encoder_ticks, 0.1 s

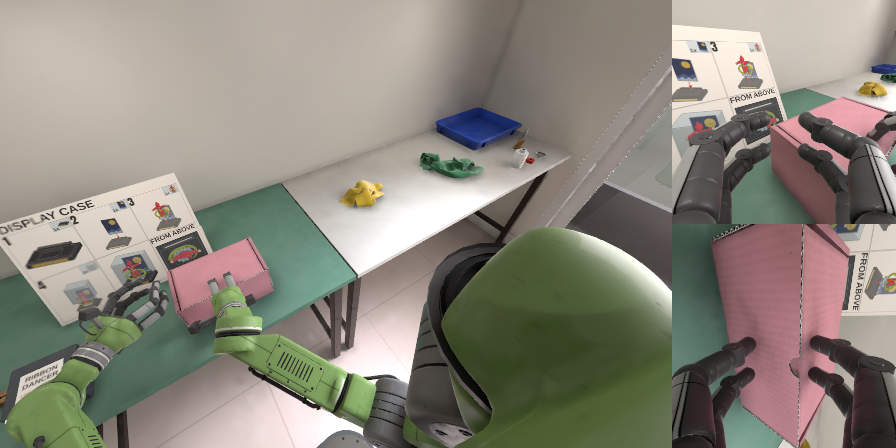R joints -31 -28 55 81 -11 -74 58, 566 -42 95, 81 -6 -58, 58 -4 82, 52, tips 18 -35 147, 18 33 146, -18 33 146, -18 -40 148. L joints 12 -5 30 78 91 -69 39, 645 107 153, 72 -68 -14, -69 -73 0, 27, tips 19 21 146, 18 -22 147, -18 -22 146, -18 23 147. Torso joints 655. Base. Head -37 45. Camera 95 -48 725, 57 -42 -71, -60 -80 0
1695,1725,2674,2975,1923,1203,2711,52,18,-35,147,18,33,146,-18,33,146,-18,-40,148,2181,1987,2389,2938,3082,1268,2494,27,19,21,146,18,-22,147,-18,-22,146,-18,23,147,655,0,0,2048,1629,2559

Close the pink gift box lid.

1697,1724,2667,2977,1918,1220,2709,51,18,-34,147,18,32,147,-18,31,146,-18,-39,147,2184,1984,2391,2941,3084,1263,2497,27,19,22,146,18,-22,147,-18,-22,146,-18,22,146,655,0,0,2048,1631,2558
